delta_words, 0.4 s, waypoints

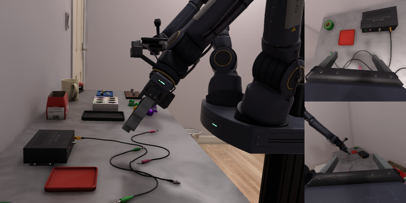R -14 -16 1087, -27 7 -96, -96 -1 27, 110. L -39 168 607, -52 78 -35, -15 32 94, 110. Camera 1058, 1 18 98, 100 -6 0

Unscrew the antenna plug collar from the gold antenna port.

R right 0 tipaway 0 L left 40 down 2 away 79 tipnear 9 ccw 4 tipright 1
